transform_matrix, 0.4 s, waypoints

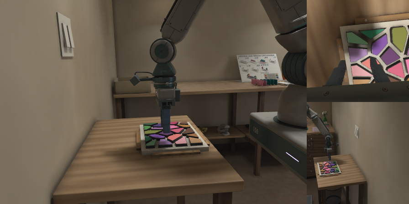R 464 -33 75, 0 1 -100, 7 -100 -1, 50. Base. Camera 494 642 288, 1 -98 -20, -100 0 -3
matrix: 0.998 0.067 -0.001 0.464 0.067 -0.998 0.006 -0.033 -0.001 -0.006 -1.000 0.075; gripper: 0.050
base: 0.000 0.000 0.000

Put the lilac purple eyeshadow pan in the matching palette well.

matrix: 0.998 0.065 0.003 0.419 0.065 -0.998 0.003 -0.030 0.003 -0.002 -1.000 0.125
